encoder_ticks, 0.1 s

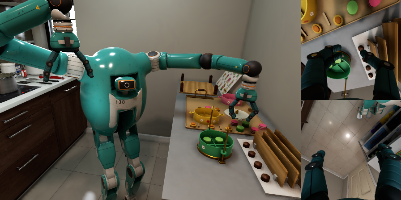R joints 109 95 -56 119 129 -113 -31, 289 -301 356, 0 0 -100, 0 100 0, 126, tips 0 -75 146, 12 74 147, -12 74 147. L joints 85 66 -68 64 -87 93 39, 564 394 134, 0 0 -100, 92 38 0, 45, tips 0 32 145, 12 -31 146, -12 -30 146. Torso joints 481. Base. Camera 984 -420 519, -77 52 -36, 55 83 3
3288,3131,1414,3401,3511,766,1695,126,0,-75,146,12,74,147,-12,74,147,3019,2794,1280,2772,1059,3103,2494,45,0,32,145,12,-31,146,-12,-30,146,481,0,0,2048

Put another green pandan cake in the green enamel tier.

3290,3131,1415,3401,3512,765,1696,126,0,-75,146,12,74,147,-12,74,147,2983,2844,1252,2780,1077,3055,2460,45,0,32,145,12,-31,146,-12,-31,146,480,0,0,2048
